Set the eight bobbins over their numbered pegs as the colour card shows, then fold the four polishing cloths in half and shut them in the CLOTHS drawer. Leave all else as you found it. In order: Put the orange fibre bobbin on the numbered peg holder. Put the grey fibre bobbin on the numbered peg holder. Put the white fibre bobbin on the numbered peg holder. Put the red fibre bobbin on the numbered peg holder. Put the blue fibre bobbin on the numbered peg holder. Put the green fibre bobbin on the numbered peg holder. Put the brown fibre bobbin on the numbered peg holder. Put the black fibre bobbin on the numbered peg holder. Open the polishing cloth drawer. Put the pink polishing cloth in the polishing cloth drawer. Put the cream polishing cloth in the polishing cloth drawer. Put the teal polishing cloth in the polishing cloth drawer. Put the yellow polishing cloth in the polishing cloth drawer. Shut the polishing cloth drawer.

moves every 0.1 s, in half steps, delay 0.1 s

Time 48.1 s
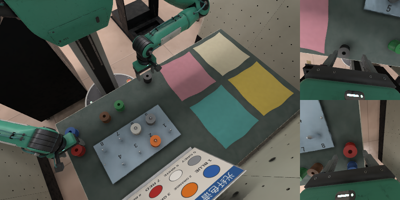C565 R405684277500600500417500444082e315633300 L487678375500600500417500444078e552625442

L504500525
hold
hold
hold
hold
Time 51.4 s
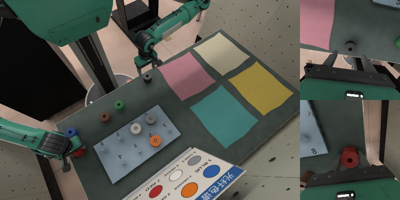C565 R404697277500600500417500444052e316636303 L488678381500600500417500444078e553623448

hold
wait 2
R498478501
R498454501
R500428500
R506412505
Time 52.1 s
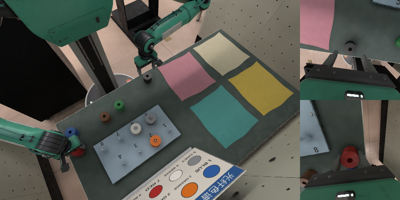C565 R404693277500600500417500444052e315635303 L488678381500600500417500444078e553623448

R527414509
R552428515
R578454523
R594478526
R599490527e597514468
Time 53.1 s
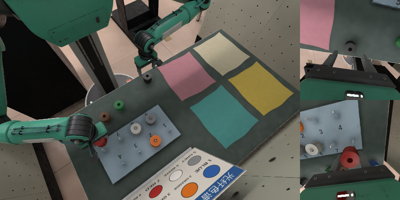C565 R440673285499600500417500444052e350637288 L488678381500600500417500444078e553623448

R568494518499498498500
R547496514
R521496507
hold
hold
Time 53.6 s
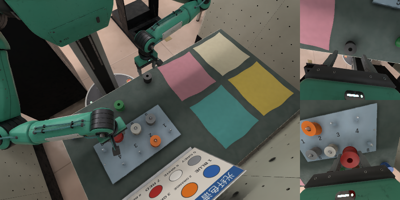C565 R456672289500600500418500443052e366635286 L488678381500600500417500444078e553623448

hold
R498498501
hold
R498504501
R498512501
R498524501
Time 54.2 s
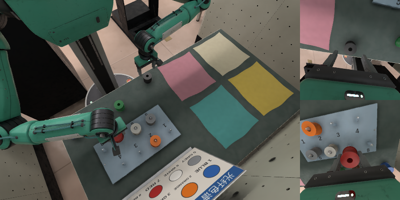C565 R456673289500600500418500443052e365636286 L488678381500600500417500444078e553623448

R498532501
R498538501
R498540501
R498540501
R497540500
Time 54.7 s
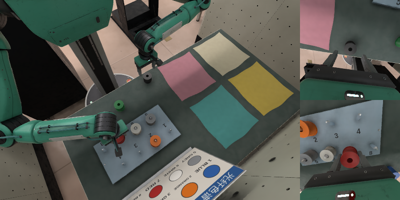C565 R456682289500600500418500443052e364638288 L488678381500600500417500444078e553623448

R498538501
R497540502
R498534501
R498526501
R498514501
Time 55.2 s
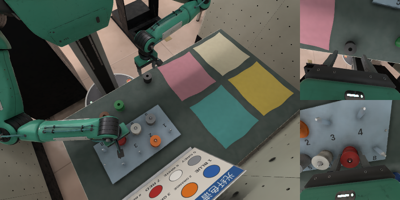C565 R456692289500600500418500443052e364641291 L488678381500600500417500444078e553623448

R498506501
hold
hold
hold
R498498501500500500516
hold
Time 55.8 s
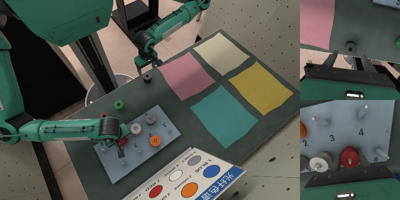C565 R456694289500600500418500443052e364642292 L488678381500600500417500444078e553623448

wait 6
R497498500
hold
hold
hold
R498482501
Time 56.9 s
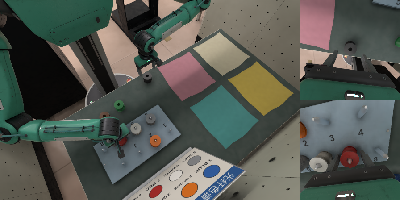C565 R456694289500600500418500443068e364642292 L488678381500600500417500444078e553623448

R496462501
R496440501
R490430503500500500503e498478478
R467430506
R436446509500500500504
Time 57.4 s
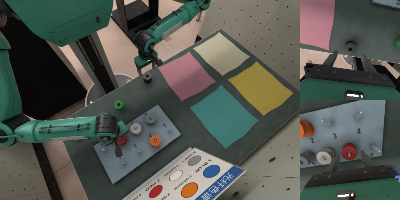C565 R455683289500600500418500443068e363639289 L488678381500600500417500444078e553623448

R413470512
R401490513
R397502514
R397502514501500502504
R400502515
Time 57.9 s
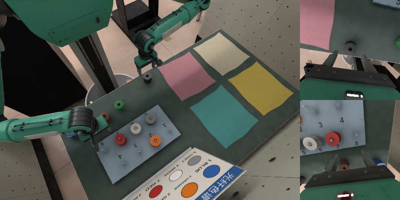C565 R434676292500600499418500443072e343635289 L488678381500600500417500444078e553623448

R400502515
R400502515
R401502513500502500504
R401506513
R404512514
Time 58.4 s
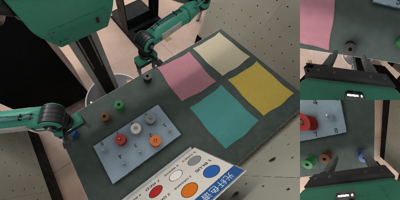C565 R408677296500600500417500444080e316626294 L488678381500600500417500444078e553623448

R423538512
R449564509
R475576504
R491568502e502516509
R500554500
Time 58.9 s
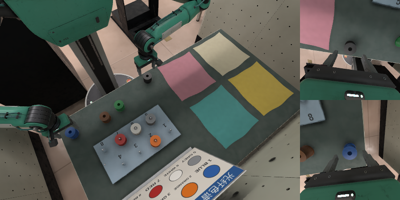C565 R392688298500600500417500444080e301617300 L488678381500600500417500444078e553623448

R500536503
R500518503
R500506503
hold
hold
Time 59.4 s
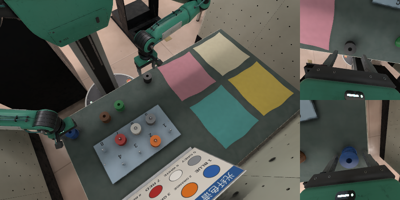C565 R391697298500600500417500444080e302620301 L488678381500600500417500444078e553623447

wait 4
R501496502
hold
hold
hold
R498500501500500500496
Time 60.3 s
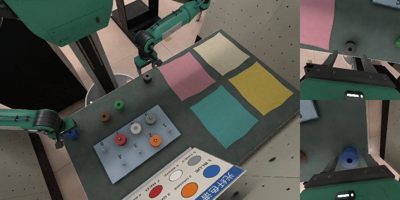C565 R392697298500600500417500444080e302620301 L488678381500600500417500444078e553623448

hold
R498498501500500500496
R500498503
R500498503500500500496
hold
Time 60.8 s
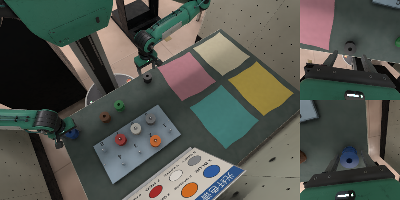C565 R392697298500600500417500444068e302620301 L488678381500600500417500444078e553623448

R498498501500500500496
hold
R498498501500500500496
hold
R501500502500500500496
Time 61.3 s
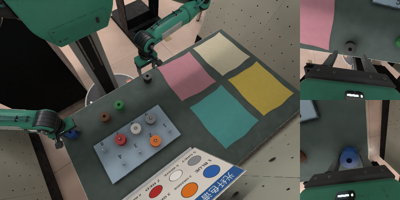C565 R392697298500600500417500444060e302620301 L488678381500600500417500444078e553623448

hold
R500498503500500500496
R498498501
R498498501500500500496
hold
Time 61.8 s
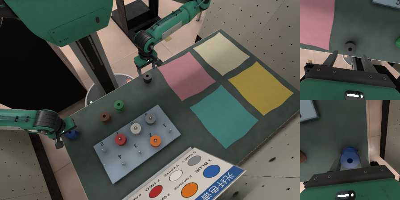C565 R392697298500600500417500444051e302620301 L488678381500600500417500444078e553623448

R498498501499500498496
hold
hold
hold
R501484502
R501466502
